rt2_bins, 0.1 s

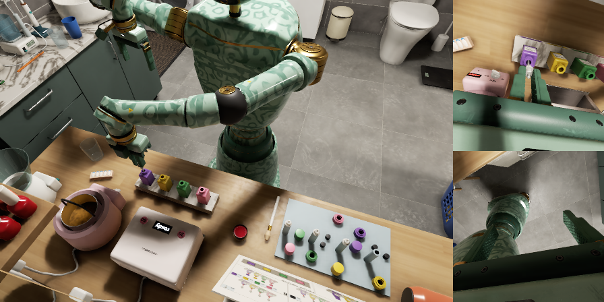R 289 -281 284, 0 0 -100, 0 -100 0, 110. L 550 -84 141, 0 0 -100, -21 98 0, 11. Base. Camera 792 431 805, -50 -36 -79, -54 84 -4

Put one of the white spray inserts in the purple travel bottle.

0 128 128 128 128 128 128 0 128 128 123 128 128 128 255 128 128 128
